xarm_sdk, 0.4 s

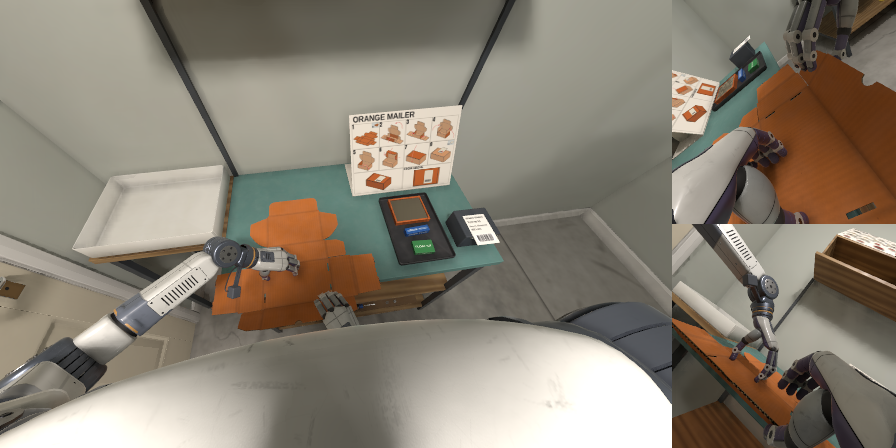R 260 3 901, 63 30 -71, 65 30 70, 45, tips 15 15 125, 21 74 125, 4 74 125, -12 75 122, -27 77 109. L 395 126 866, 0 -1 -100, -8 100 -1, 71, tips 16 -2 124, 21 -89 125, 4 -87 124, -12 -90 122, -27 -89 109. Base. Head -9 57. Camera 116 -12 1568, 54 -8 -84, -15 -99 0
right.set_servo_cartesian([259.7, 3.2, 901.0, 135.6, -0.4, 115.3])
right.set_gripper_position(394)
right.move_thumb(15.0, 14.8, 125.1)
right.move_index(20.9, 74.3, 125.5)
right.move_middle(4.1, 74.3, 125.3)
right.move_ring(-12.4, 74.6, 121.5)
right.move_little(-27.4, 76.9, 109.0)
left.set_servo_cartesian([395.0, 125.8, 866.4, -179.6, 0.2, -175.4])
left.set_gripper_position(629)
left.move_thumb(15.5, -2.2, 123.8)
left.move_index(21.4, -89.0, 125.0)
left.move_middle(4.3, -87.4, 124.3)
left.move_ring(-12.5, -89.9, 121.7)
left.move_little(-26.9, -89.5, 109.0)
base.move(0.0, 0.0, 0.0)
head.move(-8.6, 57.3)

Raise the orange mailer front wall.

right.set_servo_cartesian([304.3, 3.8, 930.5, 148.7, -0.7, 110.8])
right.set_gripper_position(280)
right.move_thumb(15.0, 22.7, 123.8)
right.move_index(21.0, 74.1, 125.2)
right.move_middle(4.1, 74.5, 124.5)
right.move_ring(-12.4, 74.4, 121.2)
right.move_little(-27.3, 76.3, 109.0)
left.set_servo_cartesian([393.8, 128.4, 855.6, -180.1, 0.0, -175.2])
left.set_gripper_position(601)
left.move_thumb(15.1, -6.3, 124.8)
left.move_index(21.4, -88.0, 125.3)
left.move_middle(4.3, -88.6, 124.7)
left.move_ring(-12.4, -89.6, 121.7)
left.move_little(-27.3, -90.9, 108.7)
base.move(0.0, -0.1, 0.0)
